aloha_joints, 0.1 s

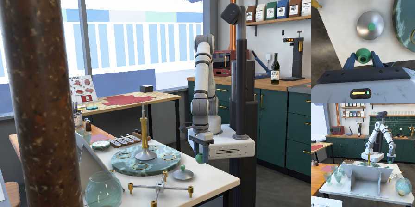R joints -70 25 114 0 40 46, 219 449 79, 0 1 -100, 41 -91 -1, 48. Torso joints 399. Base. Camera 495 1560 557, -8 -98 -20, -99 9 -5
[-1.229, 0.434, 1.991, 0.004, 0.705, 0.799, 0.43, 0.399, 0.000, 0.000, 0.000]

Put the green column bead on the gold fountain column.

[-1.154, 0.331, 1.985, 0.001, 0.823, 0.703, 0.34, 0.399, 0.000, 0.000, 0.000]
